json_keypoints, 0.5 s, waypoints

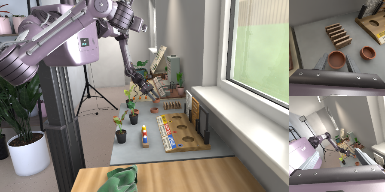R 404 -103 562, -21 97 -7, 91 17 -38, 110. L 348 484 58, 72 -16 -68, -22 -98 0, 54. Base. Camera 700 -907 522, -29 91 -30, 96 29 -5
{"right": {"points": [429.5, -219.6, 570.9, 344.6, -113.9, 586.8, 463.0, -91.5, 537.9]}, "left": {"points": [261.9, 503.0, 138.8, 340.5, 447.9, 57.9, 356.3, 519.8, 57.7]}, "base": [0.0, 0.0, 0.000]}

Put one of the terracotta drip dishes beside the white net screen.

{"right": {"points": [429.9, -220.8, 570.5, 345.0, -115.2, 586.6, 463.4, -92.6, 537.8]}, "left": {"points": [352.5, 393.5, 171.0, 432.1, 341.1, 89.8, 446.2, 410.6, 89.8]}}
